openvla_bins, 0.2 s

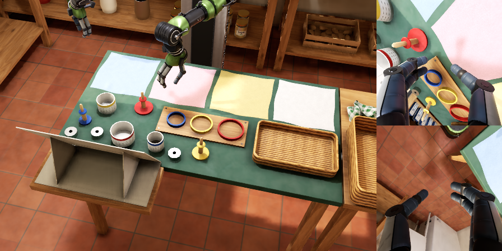R -494 -444 1781, -1 64 77, 66 58 -48, 44, tips 0 -31 146, 12 30 146, -12 30 146. L -76 -178 1559, -26 76 60, 78 -20 59, 45, tips 0 32 145, 12 -31 147, -12 -31 147. Base. Camera 1187, 1 -65 -76

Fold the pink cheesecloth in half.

139 136 121 129 112 109 91 128 128 128 128 128 128 128 128 128 134 127 131 125 149 145 94 128 128 128 128 128 128 128 128 128 128 128 128
